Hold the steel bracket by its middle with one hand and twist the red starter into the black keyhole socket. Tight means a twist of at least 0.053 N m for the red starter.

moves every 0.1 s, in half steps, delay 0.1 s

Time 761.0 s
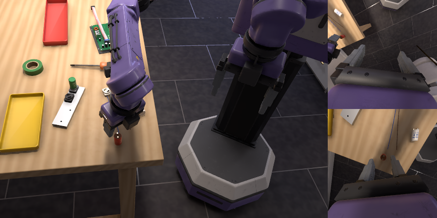C550 R486662359483597520576500565046e490606432 L553616348500600500591500459094e630543375

hold
hold
R496538507
R495574511e505542510
R494588513
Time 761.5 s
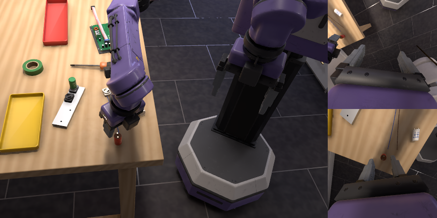C550 R485665359483597520576500565046e490608432 L553616348500600500591500459094e630543375

R495572511
R496544507
hold
R499508502
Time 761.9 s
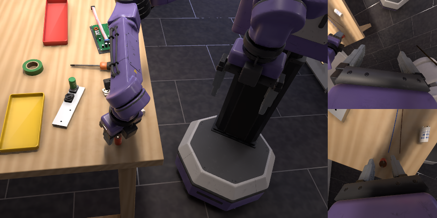C550 R485675361483597520576500565046e490613433 L553616348500600500591500459094e630543375

hold
hold
R500500500500500500460
R500500500500500500460
